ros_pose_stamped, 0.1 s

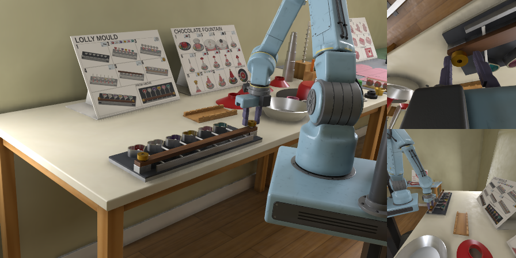R 274 -247 847, 0 0 -100, 69 72 -1, 37. Base. Camera 145 1149 1303, 22 -91 -34, -96 -26 7
pose: {position: {x: 0.2736, y: -0.2471, z: 0.8471}, orientation: {x: -0.373, y: -0.928, z: 0.003, w: 0.000}}
gripper: {position: 0.0372}
base: {forward: 0.0000, left: 0.0000, turn_left: 0.000}

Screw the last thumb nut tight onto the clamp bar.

pose: {position: {x: 0.2744, y: -0.2468, z: 0.8472}, orientation: {x: -0.374, y: -0.927, z: 0.002, w: 0.000}}
gripper: {position: 0.0222}
base: {forward: 0.0001, left: 0.0001, turn_left: 0.000}
